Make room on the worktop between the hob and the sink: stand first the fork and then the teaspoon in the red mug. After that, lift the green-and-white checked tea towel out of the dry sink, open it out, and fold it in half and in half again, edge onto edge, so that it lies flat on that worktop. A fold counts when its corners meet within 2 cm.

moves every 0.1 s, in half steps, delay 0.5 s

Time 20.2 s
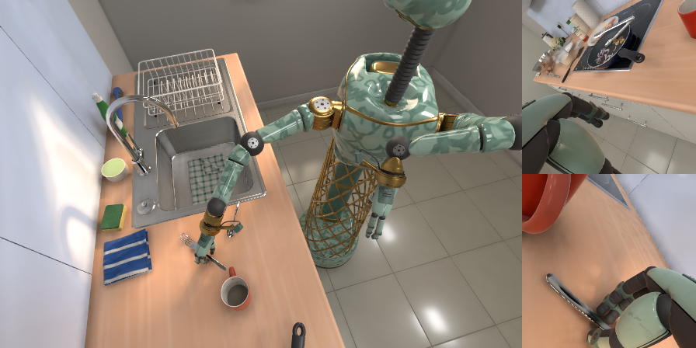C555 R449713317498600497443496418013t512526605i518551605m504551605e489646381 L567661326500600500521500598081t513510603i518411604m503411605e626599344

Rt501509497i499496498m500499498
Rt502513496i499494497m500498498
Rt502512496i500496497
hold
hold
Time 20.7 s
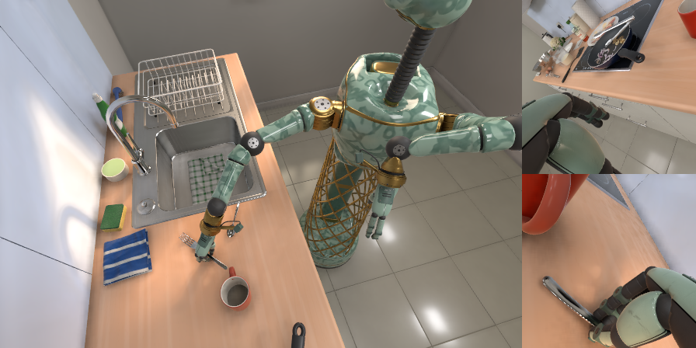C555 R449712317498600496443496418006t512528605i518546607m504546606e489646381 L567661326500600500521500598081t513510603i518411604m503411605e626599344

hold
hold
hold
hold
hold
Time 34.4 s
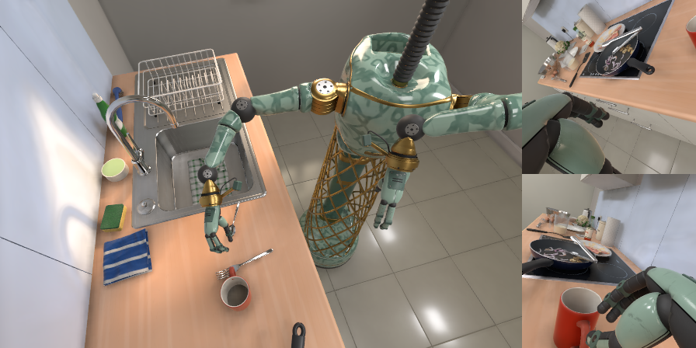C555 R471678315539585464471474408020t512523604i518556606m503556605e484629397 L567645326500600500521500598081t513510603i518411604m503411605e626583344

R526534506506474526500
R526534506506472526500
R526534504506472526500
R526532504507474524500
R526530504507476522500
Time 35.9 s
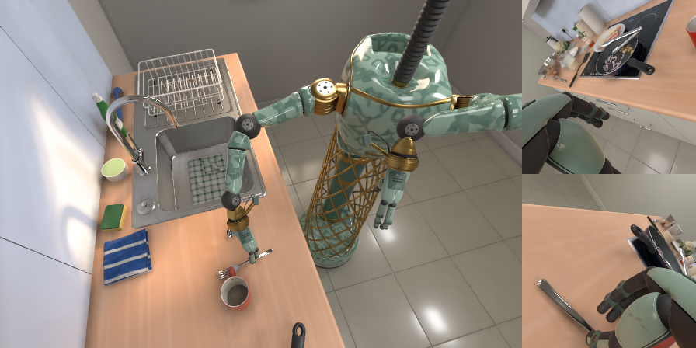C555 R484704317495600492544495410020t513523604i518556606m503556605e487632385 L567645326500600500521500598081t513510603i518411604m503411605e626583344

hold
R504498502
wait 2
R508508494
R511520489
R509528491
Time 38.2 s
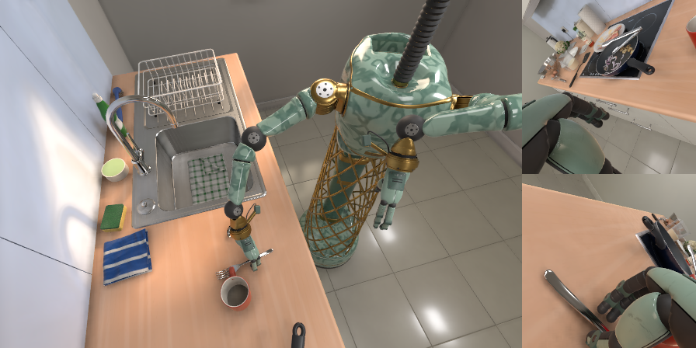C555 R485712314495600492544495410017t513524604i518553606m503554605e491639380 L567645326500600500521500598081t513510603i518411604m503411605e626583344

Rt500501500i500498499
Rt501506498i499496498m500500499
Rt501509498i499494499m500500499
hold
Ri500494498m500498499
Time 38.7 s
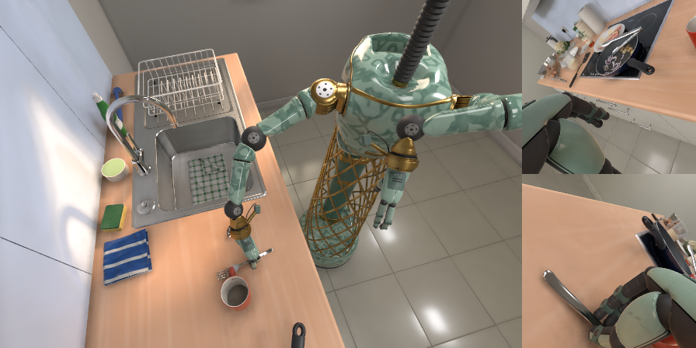C555 R485712314495600492544495410006t513527605i518546606m503546606e491639380 L567645326500600500521500598081t513510603i518411604m503411605e626583344

hold
hold
hold
hold
hold
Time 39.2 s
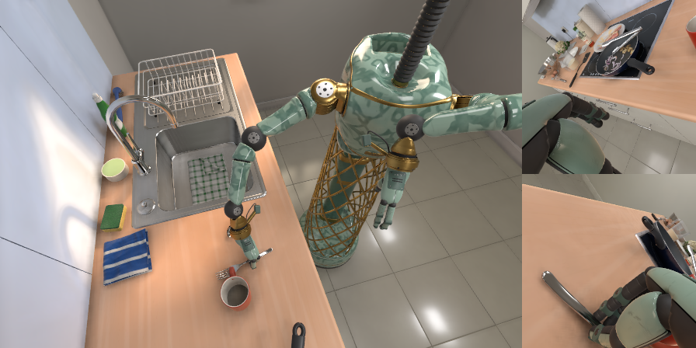C555 R485712314495600492544495410005t513528605i518545606m503546605e491639380 L567645326500600500521500598081t513510603i518411604m503411605e626583344

hold
R518498503500504500500
R532498502500506500500
R548496501500510502500
R562496500500512502500
R572498500500514500500
R578498501500514498500
R578498505500516498500e538448432
R576498507500520500500e555452425 Le494504496
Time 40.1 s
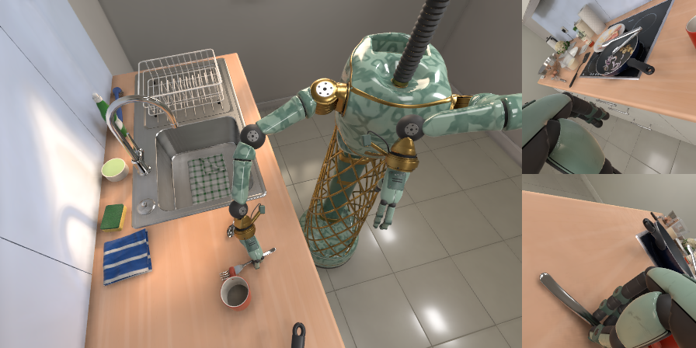C555 R491712314494599492540495408005t513528605i519545606m503546605e490636380 L567645326500600500521500598081t513510603i518411604m503411605e626583344

R576498509500524500500
R575500511500524500500
R570500510500522500500
R564500508500522500500
R552502507500518500500t501507498i499496499m501497499
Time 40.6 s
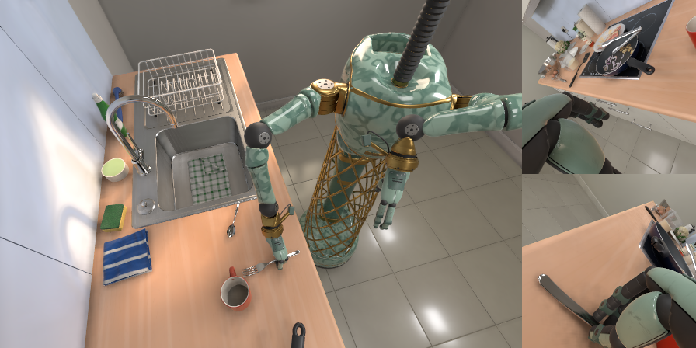C555 R511712314493599492525494403004t513528604i518544605m503546605e499622365 L567645326500600500521500598081t513510603i518411604m503411605e626583344

R538502506502512500500i499497499
R522500503t500503499m500499500
R508500502i500496499m500499500
Rt501503499
hold
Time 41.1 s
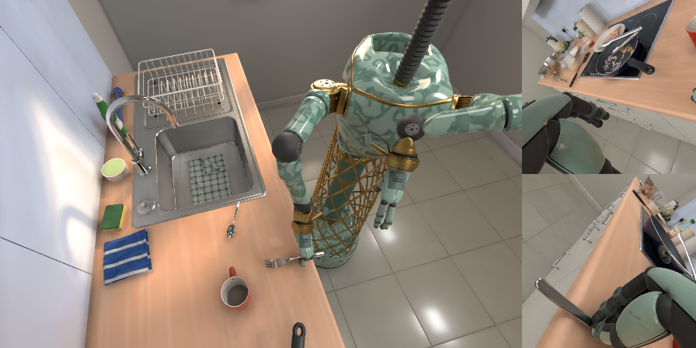C555 R528712316491599494504494400000t513532604i518541605m503545605e514619353 L567645326500600500521500598081t513510603i518411604m503411605e625583344

Rt501504499m500499500
hold
Rm500498500
R500502500t501505499i499496498
hold
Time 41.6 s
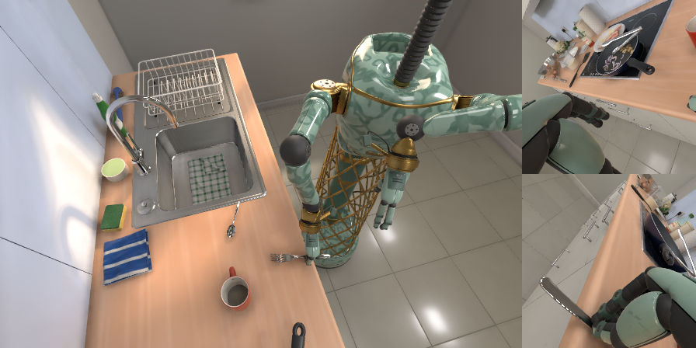C555 R531712316492600495502495400000t513533603i518540605m504543605e517619352 L567645326500600500521500598081t513510603i518411604m503411605e625583344

Rm500499499
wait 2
R508490502492500498500t501503499i500497499m500500499
R516482505484500495500t501497500i500505501m500506500
R522488507475496490500t500488501i500511501m500515501
R529500512467494488500t500484501i501519501m500518501
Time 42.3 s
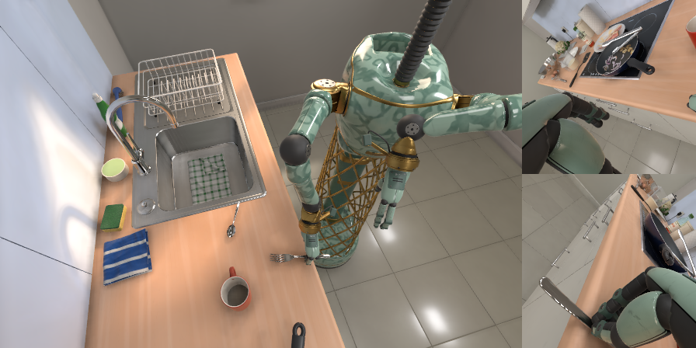C555 R531712316492600495502495400000t512533604i518540605m504543605e517619352 L567645326500600500521500598081t513510603i518411604m503411605e625583344

R531504514465494488500i500515500
R531506514465494488500i500511500
R527504512471494490500
R521504509478496493500
R512502505488498495500
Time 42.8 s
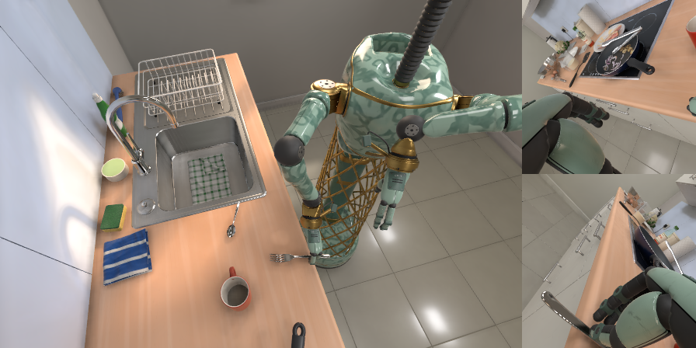C555 R535710316498597477503477403017t512524605i518551606m504555605e512623354 L567645326500600500521500598081t513510603i518411604m503411605e625583344

hold
R502500502
hold
hold
R502502502494500502500
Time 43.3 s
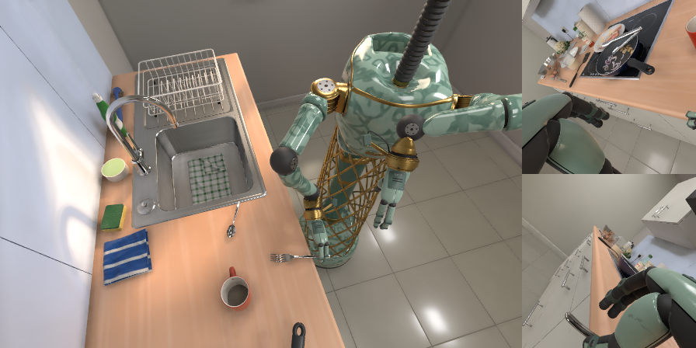C555 R541711318508589455504455411032t512517605i518561606m504562605e511635356 L567645326500600500521500598081t513510603i518411604m503411605e625583344

R504504502488502501500
R504508504482504503500
R504510504474504504500
R504512504468504504500
R504514504466504502500
R504512504464504500500
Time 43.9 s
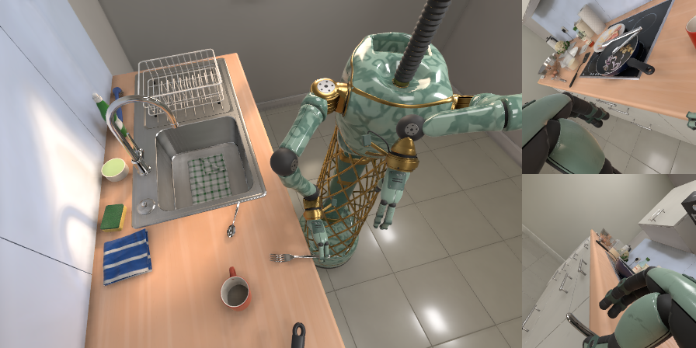C555 R541711318507587451504451413032t512517605i518562606m504562605e511637357 L567645326500600500521500598081t513510603i518411604m503411605e625583344

R502510504464502500500
R502510504468500500500
R504510504472500500500
R502506504478500501500
R502504502486500499500
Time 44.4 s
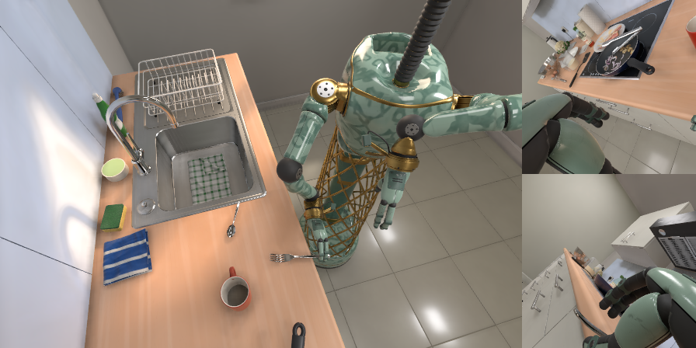C555 R541714318503569427502427431032t512517605i518562606m504562605e517653361 L567645326500600500521500598081t513510603i518411604m503411605e625583344

hold
R502500502498500500500
hold
hold
Rt500506500i500494500m500496500
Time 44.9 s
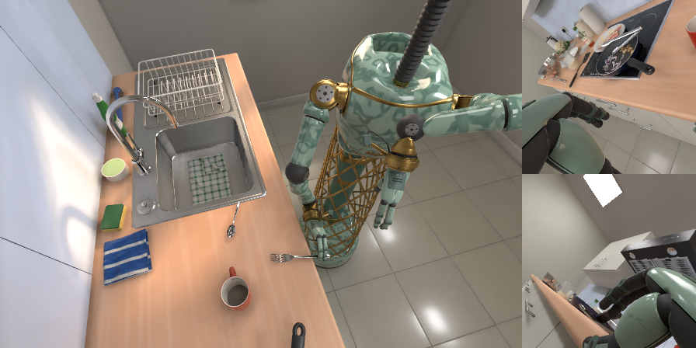C555 R541716318503549413502413451032t512517605i518562606m504562605e523664367 L567645326500600500521500598081t513510603i518411604m503411605e625583344

R504500500t500507500m500495500
Ri500493500m500495500
R502500502t500505500i500493500m500495500
Rt500505500i500493500m500495500
Rt500505500i500493499m500495500
Rt500505500i499493499m500495500
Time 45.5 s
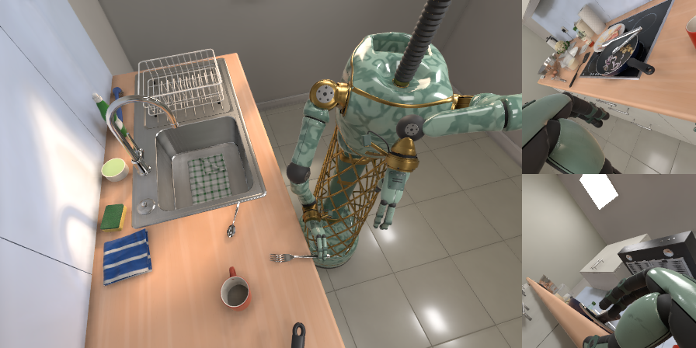C555 R541716318503548413502412452027t512519605i518559606m504560605e523664367 L567645326500600500521500598081t513510603i518411604m503411605e625583344

Rt500505500i499494500m500495500
Rt500505500i500496500m500495500
Rt500506500i500500499m500495500
Rm500499500
Rt501505498i500494499m500499499
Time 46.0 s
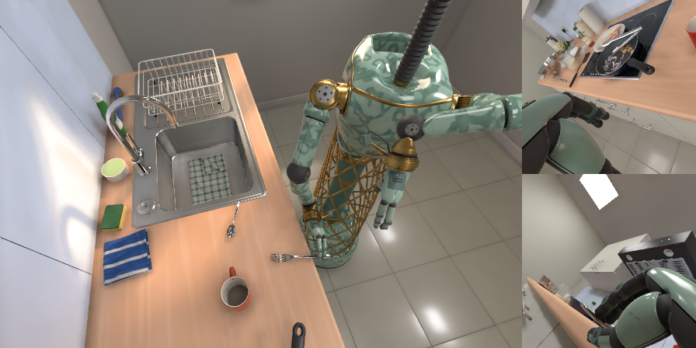C555 R541716318503548413502413452010t513528605i518548605m504552605e523665368 L567645326500600500521500598081t513510603i518411604m503411605e625583344

Rt501509496i499490498m500497498
Rt501512494i499487495m500494497
Ri499489495
Rt502513495i499489496
Rt502514495i498490496
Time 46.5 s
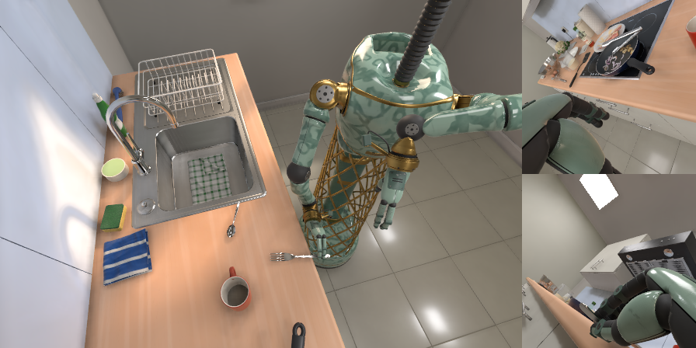C555 R541716318503548413502413452001t513533605i518546605m504548606e523664368 L567645326500600500521500598081t513510603i518411604m503411605e625583344

R502494500500502496500
R502488498501502490500
R502480496501502486500
R502472496501504480500
R498464494502506474500
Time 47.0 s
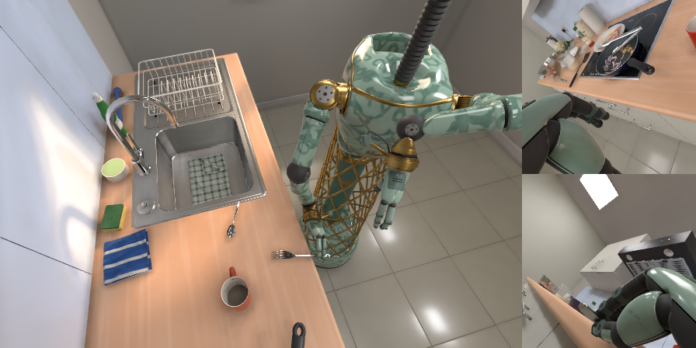C555 R541716318503548413502413452000t513533604i519543606m503546605e523664368 L567645326500600500521500598081t513510603i518411604m503411605e625583344

R496460492502506468500
R495458490500506466500
R491456489500506466500
R487456489502504464500
R483456489502504464500
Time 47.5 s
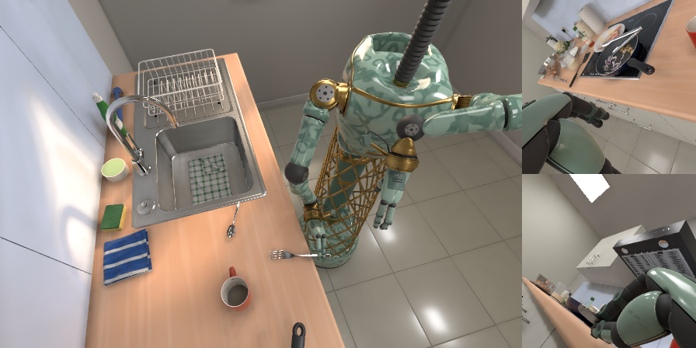C555 R541711317508549413488414450000t512532605i517541605m503545604e520660365 L567645326500600500521500598081t513510603i518411604m503411605e625583344

R479454489500506466500e464468506
R477454489500506466500
R473452488502506464500i500492497m500498499
R469452488502506464500
R467452488500506466500
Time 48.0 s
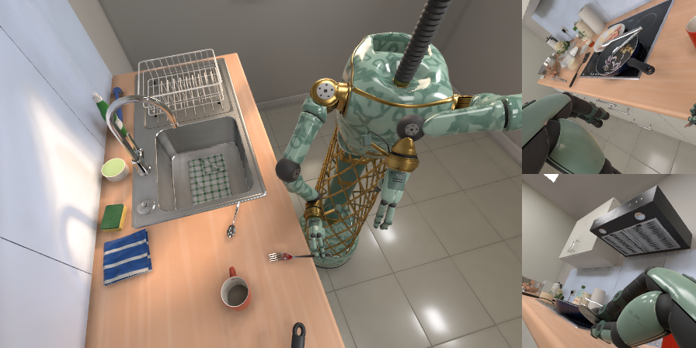C555 R538699313519547414458425450000t512532605i517541605m503545604e512651363 L567645326500600500521500598081t513510603i518411604m503411605e625583344

R465450486500506466500
R463448486502506466500
R459446485502506466500
R453444483502508466500
R449440479502508466500
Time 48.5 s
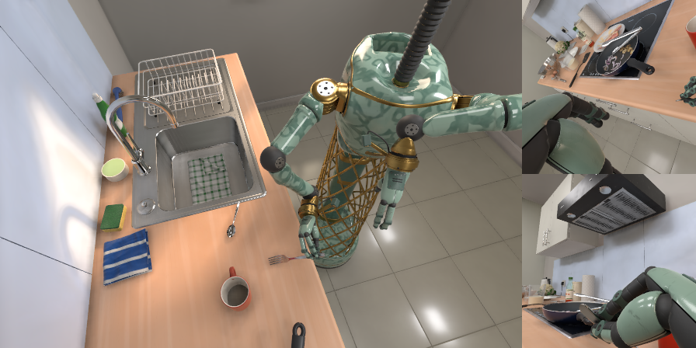C555 R530686309529540413432445452000t512532605i518542605m503545605e501640366 L567645326500600500521500598081t513510603i518411604m503411605e625583344

R447434477502506466500
R443430475502506468500
R442426470502506472500
R442424466502504474500
R442428464501504476500t504516494
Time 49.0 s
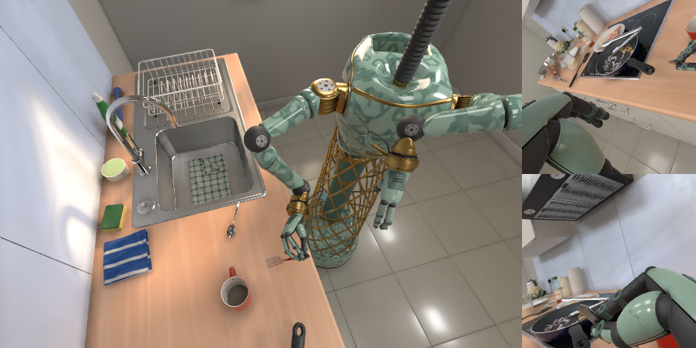C555 R518671304536531412415472456000t512532605i518542605m503545605e491627376 L567645326500600500521500598081t513510603i518411604m503411605e626583344

R440436460501504478500
R437452454499504482500
R435468448499504486500
R441484450501504490500
R453494457502502492500
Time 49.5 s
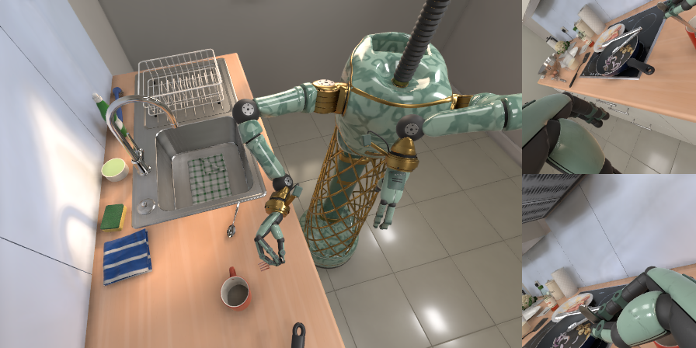C555 R502651295539522411409499459000t512532605i518542605m503545605e487616387 L567645326500600500521500598081t513510603i518411604m503411605e626583344

R468498470502502496500
R481500483500502498500
R494500494
hold
hold
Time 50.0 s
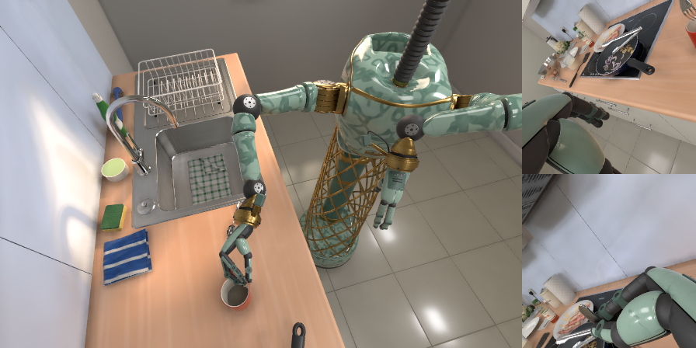C555 R484641281540516410409513462000t512532605i518542605m503546605e489614381 L567645326500600500521500598081t513510603i518411604m503411605e626583344

hold
hold
R504498502
R502506504
R500518508
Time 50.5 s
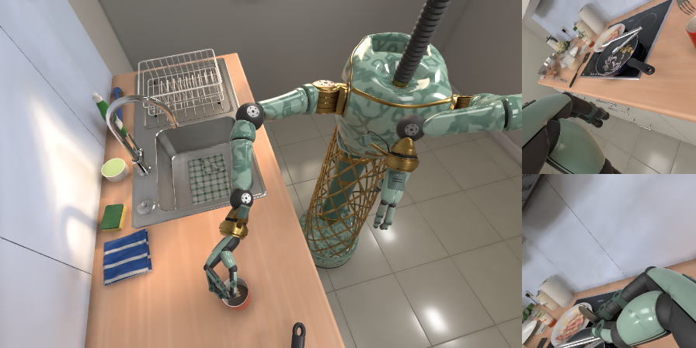C555 R479641277540516410409515462000t512533604i518542605m503546605e490616378 L567645326500600500521500598081t513510603i518411604m503411605e626583344

R497534512
R497550514
R497558516
R499560516
R503558514
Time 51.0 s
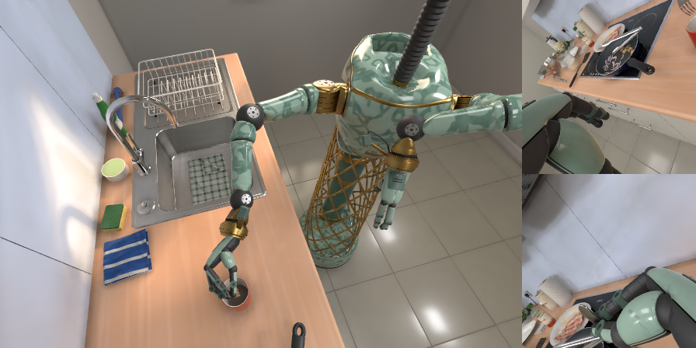C555 R479644278540516410409515463000t512533604i518542605m503546605e490618378 L567645326500600500521500598081t513510603i518411604m503411605e626583344

R503554514
R503546512
R505536510
R506526508
R504522508e510528499
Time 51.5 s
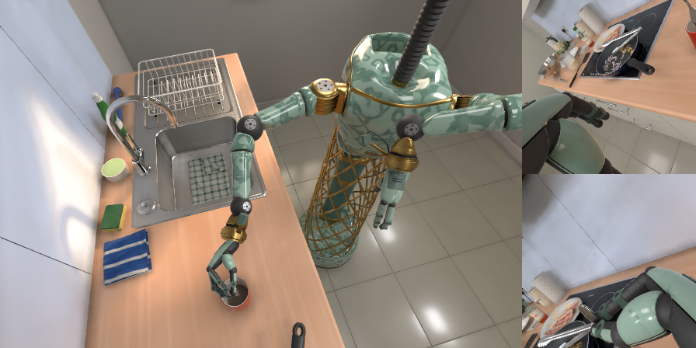C555 R477660281540516410409515463000t512533604i518542605m503546605e490630379 L567645326500600500521500598081t513510603i518411604m503411605e626583344

R506514506
hold
R506496504
R506496504
hold
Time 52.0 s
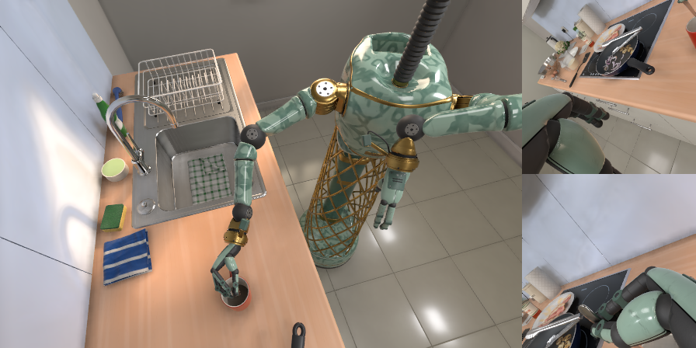C555 R476670282540516410409515462000t512533604i518542605m503546605e491638380 L567645326500600500521500598081t513510603i518411604m503411605e626583344

hold
hold
Rt503512496i499494498m500498500
Rt501504499i500498499m500499500
Rt500499500i500501500m500501500
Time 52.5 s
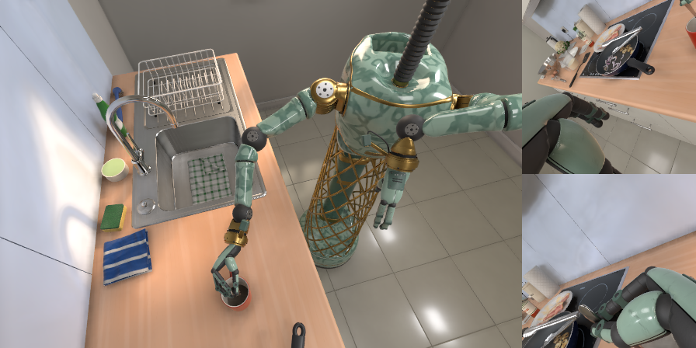C555 R476671283540516410409515463000t512533604i518542605m503546605e491639380 L567645326500600500521500598081t513510603i518411604m503411605e626583344

Rt500498500i500502501m500502500
Rt500497499i500506501m500504499
Rt501497499m500505499
Rt501489500i500517500m500512500
Rt501488501i500515500m500511501
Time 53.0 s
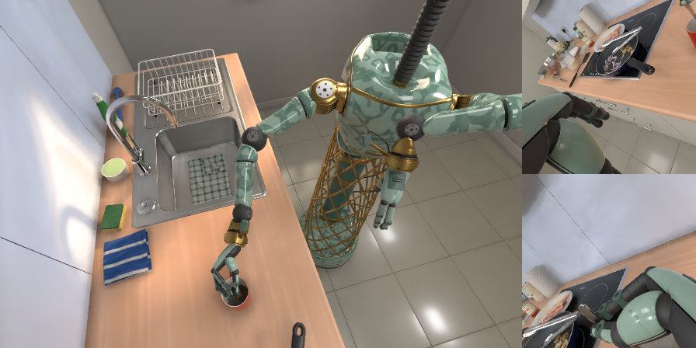C555 R476671283540516410409515463000t512531605i518542605m503546605e491639380 L567645326500600500521500598081t513510603i518411604m503411605e626583344

Rt500492500i500513499
Ri500507499
hold
hold
hold
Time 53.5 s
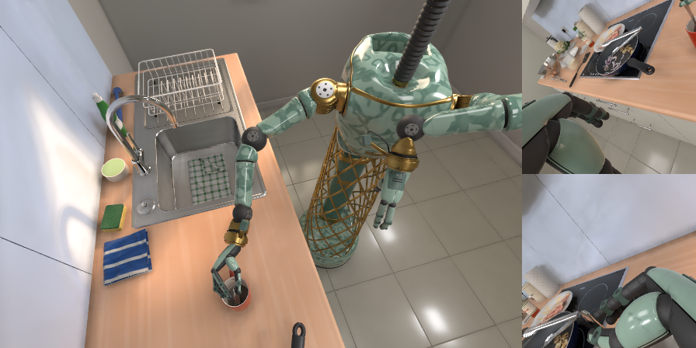C555 R476671283540516410409515463022t513521605i518554606m503558605e491639380 L567645326500600500521500598081t513510603i518411604m503411605e626583344

hold
hold
hold
hold
hold
hold
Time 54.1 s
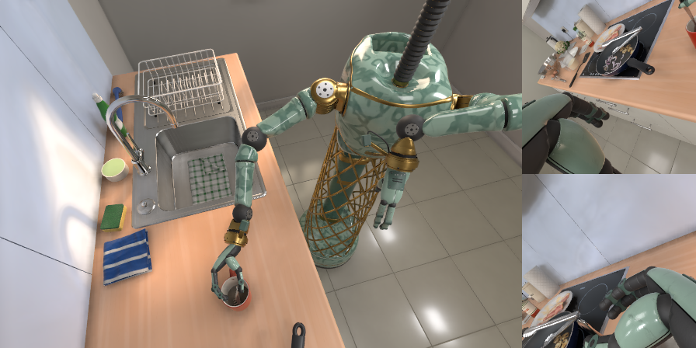C555 R476671283540516410409515463030t512518604i518561605m503560605e491639380 L567645326500600500521500598081t513510603i518411604m503411605e626583344

hold
hold
R501492516
R494488534
R487484551502500500500
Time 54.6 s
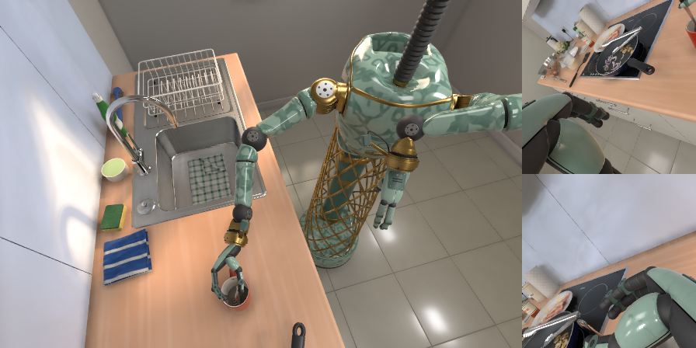C555 R476671283540516410409515463030t512518604i518561605m503560605e491639380 L567645326500600500521500598081t513510603i518411604m503411605e626583344

R482484561504502502500
R486490561510504503500
R491500554520506505500
R497510544526508508500
R502516536528508508500
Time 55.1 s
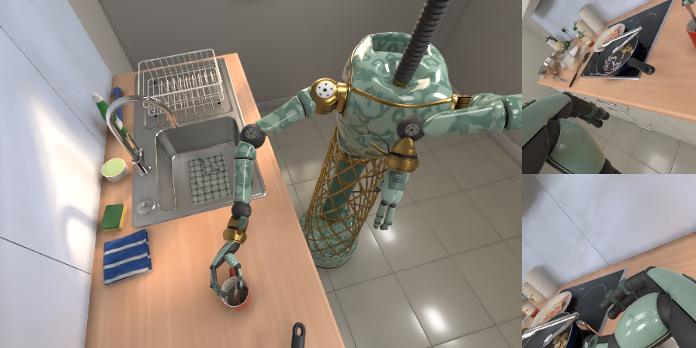C555 R474670287540516410408516463030t512518604i518561605m503560605e488637386 L567645326500600500521500598081t513510603i518411604m503411605e626583344

R500520536532510508500
R500522536534510508500
R500522538534510508500
R500522538533510510500
R500524538535510510500
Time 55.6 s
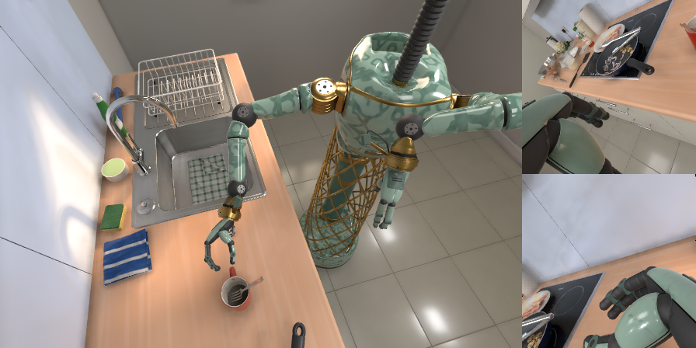C555 R470671302533532411406517471030t512518604i518561605m503560605e485628395 L567645327500600500521500598081t513510603i518411604m503411605e626583344

R500524538536510508500
R500524536534510508500
R500524534533512510500
R500524534535512510500
R500524536534510508500
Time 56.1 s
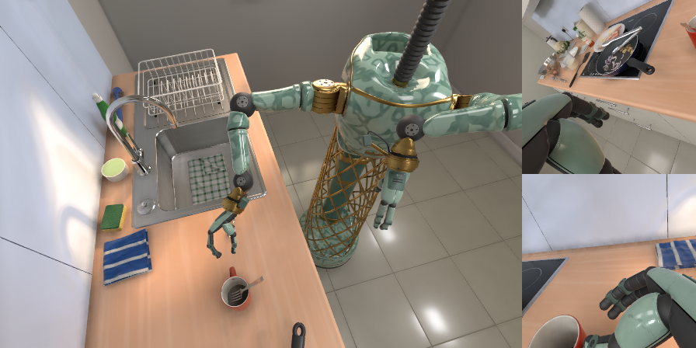C555 R469679312521561423402516486030t512518604i518561605m503560605e484622397 L567645326500600500521500598081t513510603i518411604m503411605e626583344

R500524536534510508500e508494468
R500524534533512510500e510496463
R500524534533512510500e513496459
R500526536534510508500e512502461
R500526536534510508500
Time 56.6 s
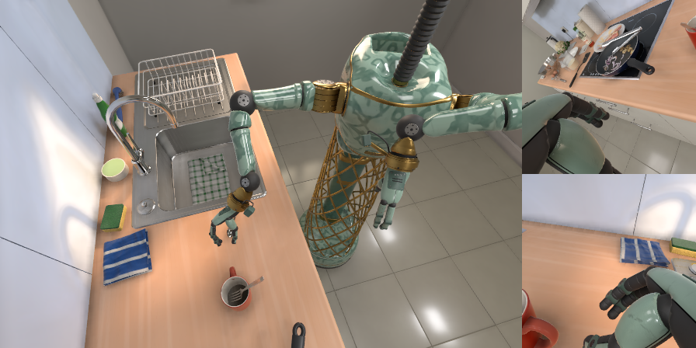C555 R467686322508584446400510500030t512518604i518561605m503560605e485618392 L567645326500600500521500598081t513510603i518411604m503411605e626583344

R500526534534510508500
R500524532532510508500
R500520528528510508500
R501514522520506505500
R503510514514504503500
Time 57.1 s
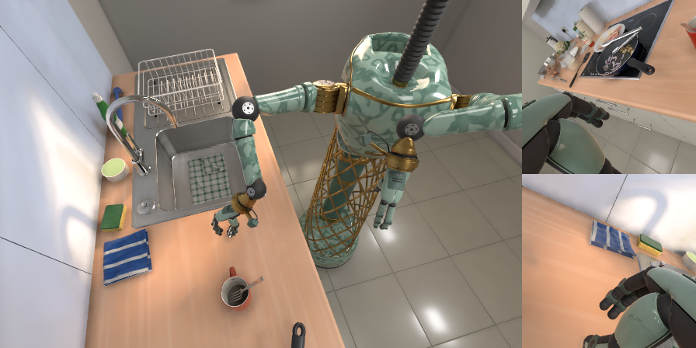C555 R466694332496597475401499512030t512518604i518561605m503560605e488618383 L567645326500600500521500598081t513510603i518411604m503411605e626583344

R503504510
hold
hold
R502498502
R502502502t500504500i500496500m500496500
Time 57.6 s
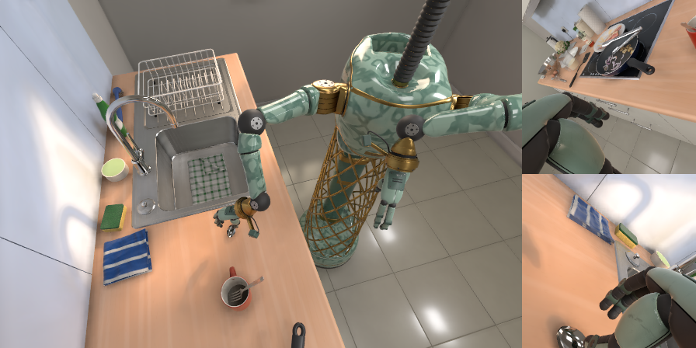C555 R465700340489599500402489519030t512518604i518561605m503560605e492620375 L567645326500600500521500598081t513510603i518411604m503411605e626583344

R496514504500500502500t500505500i500495500m500495500
R490528503t500505500i500495500m500495500
R492538504t501500500i500499500m500499500
R496540504t500504499i500497499m500498499
R500530504t500502500i500498500m500499500
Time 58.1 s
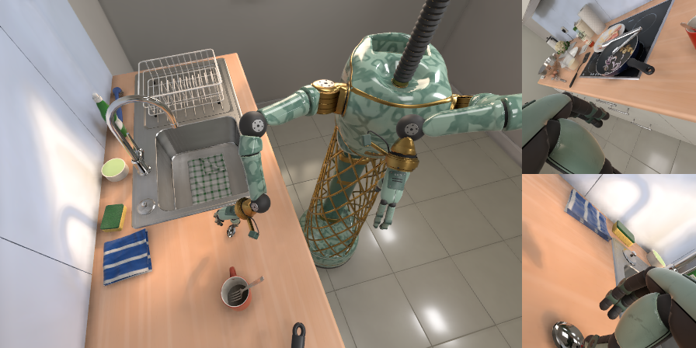C555 R465701340489599502403489519029t513519604i518560605m503560605e492620374 L567645326500600500521500598081t513510603i518411604m503411605e626583344

R502518504t500503500i500497500m500498500
R504508504t501507498i500495498m500497499
Rt500500501i500501500m501500500
Ri500502500m500501500
Rt499495501i500503501
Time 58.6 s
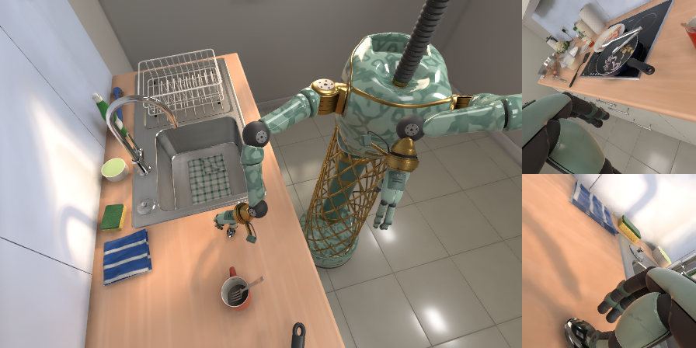C555 R462711340488599502403488519018t513524604i518554605m503555605e494627371 L567645326500600500521500598081t513510603i518411604m503411605e626583344

Rt499501501i500498501m500497501
Rt500504500i500497500m500496500
Ri500495500m500495500
Rt500505500i500495500m500494500
Ri500501500m500499500
